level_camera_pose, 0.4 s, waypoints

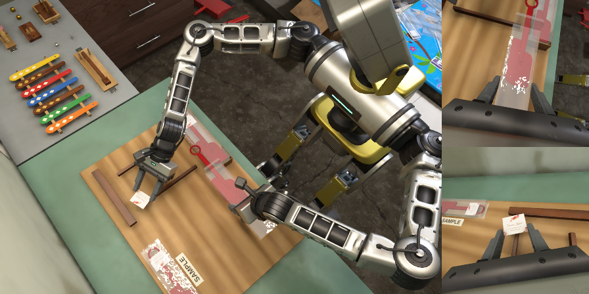R -182 995 367, -37 71 -60, -85 0 53, 49. L 100 972 337, -32 87 38, 77 0 64, 62. Base. Camera 1065, 4 88 46, 100 -4 0
R455749342463571440415500553049 L525743334468587538577500564062 B500500500

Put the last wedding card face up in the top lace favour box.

R468741355496571430400500506048 L525743334468587538577500564058
